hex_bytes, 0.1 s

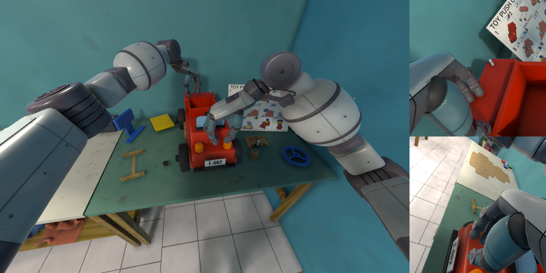R 57 316 350, -5 100 -2, -100 -5 5, 18, tips 21 39 153, 34 76 154, 10 77 154. L -74 335 781, 0 100 1, -59 1 -81, 47, tips 22 -24 153, 34 -91 154, 8 -92 154. Base. Head -9 41. Camera 1413, 0 66 75, 100 0 0

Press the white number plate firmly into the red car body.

8537F08A88237E7752D9E800800800800800800800800800800800800800800800996800800800800800800800800800800800800800800
